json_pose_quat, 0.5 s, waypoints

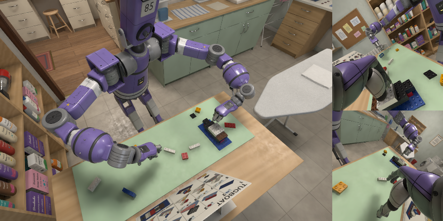R 444 -292 996, 1 0 -100, 12 99 0, 88, tips 15 -4 125, 24 99 126, 6 100 125, -10 40 66. L 536 116 973, -13 -27 -96, 21 93 -29, 0, tips 21 -44 80, 17 -47 124, 6 -44 75, -10 -40 66. Base. Camera 733 -429 1729, -45 42 -79, 71 71 -3
{"right": {"position": [0.444, -0.292, 0.996], "rotation": [0.004, 0.059, 0.998, -0.001], "gripper": 0.088, "thumb": [0.015, -0.004, 0.125], "index": [0.024, 0.099, 0.126], "middle": [0.006, 0.100, 0.125], "ring": [-0.010, 0.040, 0.066]}, "left": {"position": [0.536, 0.116, 0.973], "rotation": [0.048, -0.113, -0.982, 0.141], "gripper": 0.000, "thumb": [0.021, -0.044, 0.080], "index": [0.017, -0.047, 0.124], "middle": [0.006, -0.044, 0.075], "ring": [-0.010, -0.040, 0.066]}, "base": [0.000, 0.000, 0.000]}

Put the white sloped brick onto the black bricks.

{"right": {"position": [0.349, -0.473, 0.950], "rotation": [-0.002, -0.089, 0.996, -0.001], "index": [0.024, 0.099, 0.125], "middle": [0.006, 0.098, 0.125]}, "left": {"position": [0.366, 0.207, 1.005], "rotation": [0.010, -0.111, -0.994, 0.024], "index": [0.017, -0.048, 0.125], "middle": [0.006, -0.043, 0.075]}}
